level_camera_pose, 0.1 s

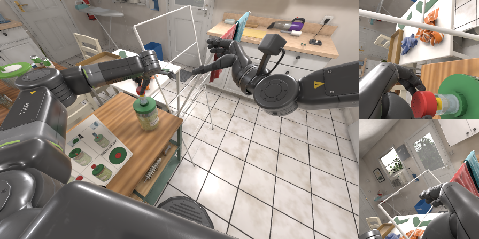R 72 173 382, -82 27 51, 42 -33 85, 96, tips 15 -12 123, 21 106 124, 4 106 125, -13 107 122, -28 104 102. L -199 414 543, -41 91 -9, 21 0 -98, 38, tips 15 -21 124, 24 -74 125, 6 -75 125, -10 -42 56, -22 -41 51. Base. Camera 703, 0 77 64, 100 0 0
R518543346418527551542467585096t500500500i500500500m500500500r500500500l500500500 L450603386459591491521500402038t500500500i500500500m500500500r500500500l500500500 B500500500

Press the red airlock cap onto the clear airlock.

L450607386459591491521500402023t503476494i499512498m500512497
